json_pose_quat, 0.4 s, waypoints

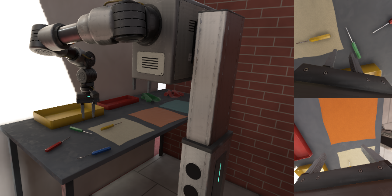R 429 -221 183, 0 0 -100, -100 0 0, 110. L 482 130 83, 0 0 -100, 45 89 0, 39. Base. Camera -392 718 448, 62 -75 -25, -76 -64 4
{"right": {"position": [0.429, -0.221, 0.183], "rotation": [0.001, -0.707, 0.708, -0.001], "gripper": 0.110}, "left": {"position": [0.482, 0.130, 0.083], "rotation": [0.000, -0.231, -0.973, 0.001], "gripper": 0.039}, "base": [0.000, 0.000, 0.000]}

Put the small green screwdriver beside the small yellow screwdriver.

{"left": {"position": [0.507, 0.165, 0.084], "rotation": [0.001, 0.002, -1.000, 0.001], "gripper": 0.042}}
